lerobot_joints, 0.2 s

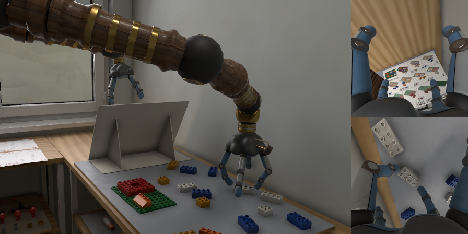R joints 32 76 -103 65 83 -72 -95, 817 -243 49, 0 0 -100, -64 77 0, 72, tips 0 -46 179, 146 0 157, 0 46 179, -144 0 159. L joints -6 81 85 78 -70 -104 132, 725 555 253, 10 -23 -97, 92 38 0, 195, tips 0 110 179, 110 0 179, 0 -110 179, -110 0 179. Torso joints 363. Base. Camera 33 -1056 469, 52 84 -18, 85 -52 2
{"right_j1.pos": 32.0, "right_j2.pos": 76.4, "right_j3.pos": -103.3, "right_j4.pos": 64.5, "right_j5.pos": 82.8, "right_j6.pos": -72.3, "right_j7.pos": -94.8, "right_grip.pos": 37, "right_thumb_x.pos": 0.0, "right_thumb_y.pos": -45.9, "right_thumb_z.pos": 179.1, "right_index_x.pos": 145.6, "right_index_y.pos": 0.0, "right_index_z.pos": 157.4, "right_middle_x.pos": 0.1, "right_middle_y.pos": 46.1, "right_middle_z.pos": 178.9, "right_ring_x.pos": -144.1, "right_ring_y.pos": 0.0, "right_ring_z.pos": 159.4, "left_j1.pos": -5.6, "left_j2.pos": 80.9, "left_j3.pos": 84.6, "left_j4.pos": 78.5, "left_j5.pos": -69.8, "left_j6.pos": -104.0, "left_j7.pos": 131.9, "left_grip.pos": 100, "left_thumb_x.pos": 0.0, "left_thumb_y.pos": 109.7, "left_thumb_z.pos": 178.8, "left_index_x.pos": 109.8, "left_index_y.pos": 0.0, "left_index_z.pos": 178.8, "left_middle_x.pos": 0.0, "left_middle_y.pos": -109.8, "left_middle_z.pos": 178.8, "left_ring_x.pos": -109.8, "left_ring_y.pos": 0.0, "left_ring_z.pos": 178.8, "t1.pos": 363.4, "forward.pos": 0.0, "left.pos": 0.0, "turn_left.pos": 0.0}

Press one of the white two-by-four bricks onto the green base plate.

{"right_j1.pos": 31.7, "right_j2.pos": 75.5, "right_j3.pos": -103.5, "right_j4.pos": 63.7, "right_j5.pos": 82.2, "right_j6.pos": -71.6, "right_j7.pos": -95.8, "right_grip.pos": 36, "right_thumb_x.pos": 0.0, "right_thumb_y.pos": -44.4, "right_thumb_z.pos": 179.1, "right_index_x.pos": 145.6, "right_index_y.pos": 0.0, "right_index_z.pos": 157.3, "right_middle_x.pos": 0.1, "right_middle_y.pos": 44.7, "right_middle_z.pos": 178.9, "right_ring_x.pos": -146.3, "right_ring_y.pos": 0.0, "right_ring_z.pos": 157.8, "left_j1.pos": -5.6, "left_j2.pos": 80.9, "left_j3.pos": 84.6, "left_j4.pos": 78.5, "left_j5.pos": -69.8, "left_j6.pos": -104.0, "left_j7.pos": 131.9, "left_grip.pos": 100, "left_thumb_x.pos": 0.0, "left_thumb_y.pos": 109.7, "left_thumb_z.pos": 178.8, "left_index_x.pos": 109.8, "left_index_y.pos": 0.0, "left_index_z.pos": 178.8, "left_middle_x.pos": 0.0, "left_middle_y.pos": -109.8, "left_middle_z.pos": 178.8, "left_ring_x.pos": -109.8, "left_ring_y.pos": 0.0, "left_ring_z.pos": 178.8, "t1.pos": 363.5, "forward.pos": 0.1, "left.pos": 0.1, "turn_left.pos": 0.0}
